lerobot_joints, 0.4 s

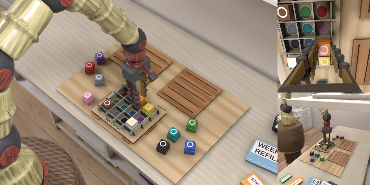R joints 29 18 42 92 0 29 -87, 489 -252 907, 0 0 -100, 84 -54 0, 29. Torso joints 305. Base. Camera -449 -526 2109, 61 18 -77, 20 -98 -7
{"j1.pos": 29.0, "j2.pos": 17.6, "j3.pos": 41.7, "j4.pos": 91.6, "j5.pos": 0.2, "j6.pos": 28.8, "j7.pos": -86.5, "grip.pos": 22, "t1.pos": 304.9, "forward.pos": 0.0, "left.pos": 0.0, "turn_left.pos": 0.0}

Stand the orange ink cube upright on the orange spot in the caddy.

{"j1.pos": 29.0, "j2.pos": 18.7, "j3.pos": 42.1, "j4.pos": 91.0, "j5.pos": 0.3, "j6.pos": 27.8, "j7.pos": -86.6, "grip.pos": 18, "t1.pos": 304.9, "forward.pos": 0.0, "left.pos": 0.0, "turn_left.pos": 0.0}
